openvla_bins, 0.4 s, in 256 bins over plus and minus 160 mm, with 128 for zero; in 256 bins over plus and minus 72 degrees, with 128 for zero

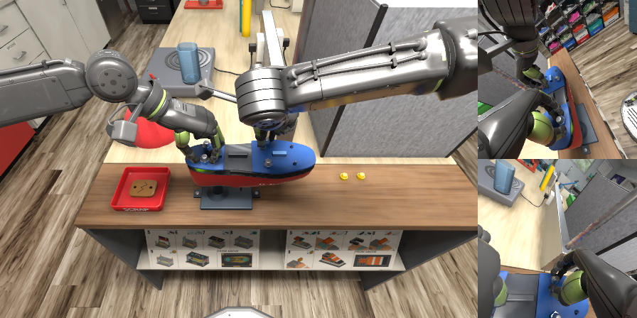R 60 -43 530, 1 61 79, 40 -73 56, 17, tips 15 31 124, 24 62 126, 6 63 126, -10 41 61, -22 40 56. L -76 -5 499, 4 64 76, -98 17 -9, 17, tips 15 -30 124, 24 -63 126, 7 -61 126, -10 -41 61, -22 -40 56. Base. Head 0 50. Camera 1388, 0 -64 -77

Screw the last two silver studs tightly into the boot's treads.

129 127 126 128 96 88 62 128 128 128 128 130 127 128 130 127 128 128 129 128 128 128 128 128 126 128 94 88 65 128 129 128 128 126 127 128 124 128 128 128 130 129 129 131 128 128 128 128 128
